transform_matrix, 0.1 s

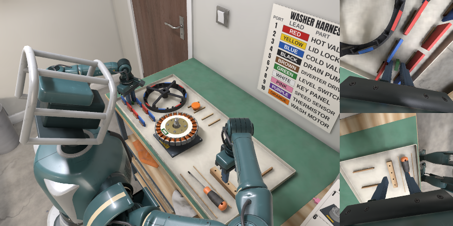R 407 -233 156, 0 1 -100, -100 -1 0, 46. L 374 464 23, -1 0 -100, -94 -33 1, 20. Base. Camera 19 -561 878, 36 65 -67, 83 -55 -7
right matrix: 0.013 -1.000 -0.003 0.407 -1.000 -0.013 0.009 -0.233 -0.009 0.003 -1.000 0.156; gripper: 0.046
left matrix: 0.329 -0.944 -0.008 0.374 -0.944 -0.329 0.000 0.464 -0.002 0.008 -1.000 0.023; gripper: 0.020
base: 0.000 0.000 0.000

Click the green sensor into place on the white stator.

left matrix: 0.329 -0.944 -0.008 0.373 -0.944 -0.329 0.000 0.464 -0.003 0.007 -1.000 0.023
